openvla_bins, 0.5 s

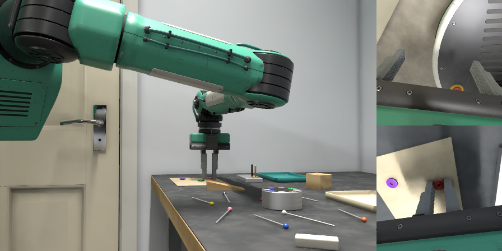R 60 143 1112, -1 100 -3, 99 1 11, 17. L -608 599 967, 6 100 4, 60 0 -80, 110. Camera 979, 0 -100 3

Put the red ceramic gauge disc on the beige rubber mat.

128 130 128 128 128 128 25 128 128 128 128 128 128 255
